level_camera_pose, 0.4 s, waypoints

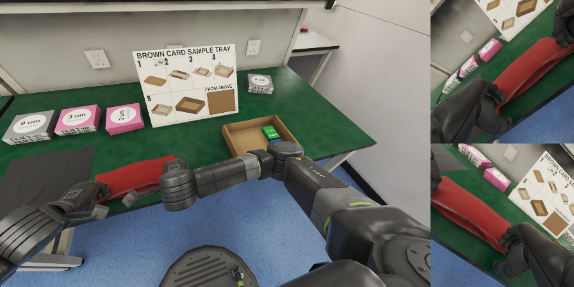R -115 517 237, -2 100 4, -32 -4 95, 36, tips 15 21 124, 21 73 125, 4 72 125, -12 73 122, -27 75 110. L -322 517 164, -1 100 4, 23 4 -97, 37, tips 15 -21 124, 21 -73 125, 4 -73 125, -13 -73 122, -27 -75 110. Base. Head -17 43. Camera 536, 4 78 62, 100 -5 0
R471629309498600504468496595036t500500500i500500500m500500500r500500500l500500500 L420629291499600504523504403037t500500500i500500500m500500500r500500500l500500500 B500500500 E500500

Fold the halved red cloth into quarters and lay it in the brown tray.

R473629304499600501468499595036i500499500r500499500 L421629286500600501523501403037t500499500
